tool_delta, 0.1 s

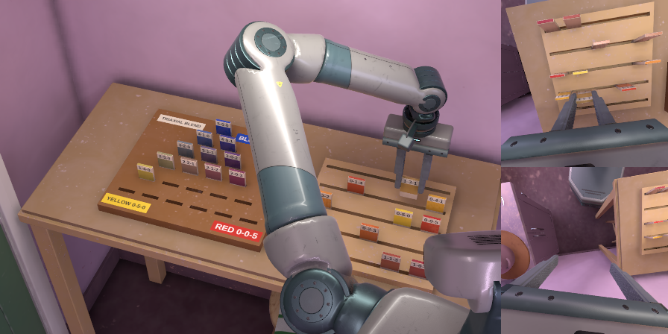R 643 1075 993, 0 100 0, -81 0 59, 128. L 295 1217 1102, 1 100 0, -94 1 33, 37. Base. Camera 1316, -2 72 69, 100 3 0

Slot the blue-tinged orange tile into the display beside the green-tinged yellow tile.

R500500500500500500500 L507533462499500500491 B500500500
